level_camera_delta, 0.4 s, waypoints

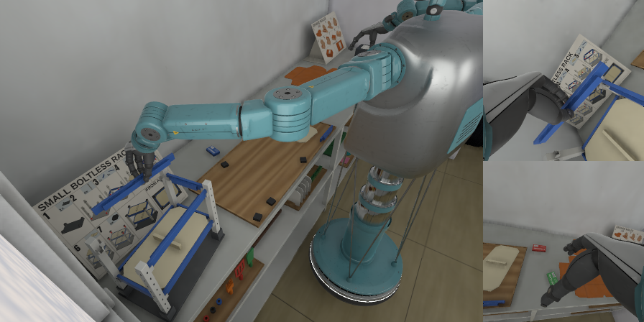R 525 481 1301, -36 92 -17, -47 -2 88, 96, tips 15 -12 123, 21 106 124, 4 106 125. L -301 503 543, -14 98 -16, 77 0 -64, 10, tips 15 -33 124, 22 -58 126, 4 -58 125. Base. Camera 835, -4 65 76, 100 6 0

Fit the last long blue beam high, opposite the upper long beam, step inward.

R500500500t500500500 L474515477496475499490t500489497i499506498m500506497 B500501500
